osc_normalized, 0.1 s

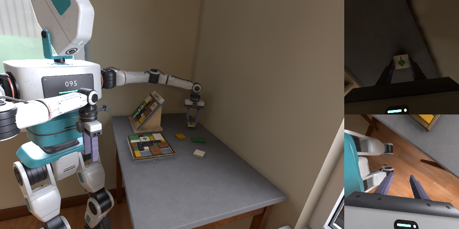R 260 2 74, 0 0 -100, 99 -13 0, 60. L 330 736 37, 0 0 -100, 80 60 0, 51. Base. Camera 918 -369 548, -53 77 -35, 80 60 9

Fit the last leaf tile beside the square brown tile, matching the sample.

[0.000, 0.000, 0.000, 0.000, 0.000, 0.000, 0.06, 0.020, -0.083, 0.053, 0.002, -0.003, 0.095, 0.34, 0.000, 0.000, 0.000]
